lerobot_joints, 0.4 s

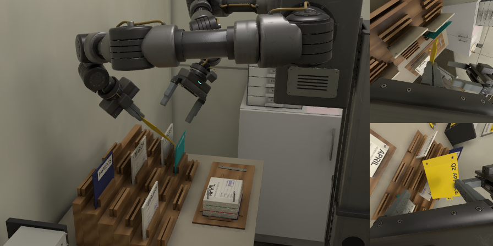R joints 87 24 -106 134 -50 -46 -136, 427 -32 309, 40 50 -76, 51 57 64, 110. L joints 86 11 -100 63 -68 42 104, 531 26 306, -43 -51 -75, -52 -54 66, 1. Torso joints 926. Base. Camera 101 1290 830, 21 -90 -38, -98 -22 0
{"right_j1.pos": 86.7, "right_j2.pos": 24.4, "right_j3.pos": -105.9, "right_j4.pos": 134.2, "right_j5.pos": -50.1, "right_j6.pos": -45.7, "right_j7.pos": -135.7, "right_grip.pos": 100, "left_j1.pos": 86.4, "left_j2.pos": 11.0, "left_j3.pos": -100.2, "left_j4.pos": 63.1, "left_j5.pos": -67.8, "left_j6.pos": 42.2, "left_j7.pos": 103.5, "left_grip.pos": 1, "t1.pos": 926.4, "forward.pos": 0.0, "left.pos": 0.0, "turn_left.pos": 0.0}

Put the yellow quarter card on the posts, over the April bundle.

{"right_j1.pos": 79.9, "right_j2.pos": 27.7, "right_j3.pos": -102.3, "right_j4.pos": 128.3, "right_j5.pos": -41.7, "right_j6.pos": -44.4, "right_j7.pos": -154.7, "right_grip.pos": 100, "left_j1.pos": 82.0, "left_j2.pos": 12.6, "left_j3.pos": -94.3, "left_j4.pos": 65.4, "left_j5.pos": -66.4, "left_j6.pos": 40.0, "left_j7.pos": 110.7, "left_grip.pos": 0, "t1.pos": 926.6, "forward.pos": 0.0, "left.pos": 0.0, "turn_left.pos": 0.0}
